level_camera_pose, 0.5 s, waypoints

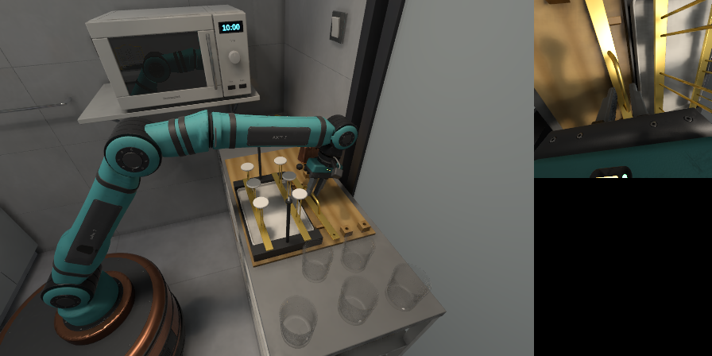R 141 567 625, -28 96 -10, -90 -30 -32, 23. Base. Camera 1420, -2 63 78, 100 3 0
R535642406472596490410470468023 B500500500

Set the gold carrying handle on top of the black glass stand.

R535644406472596490410470468023
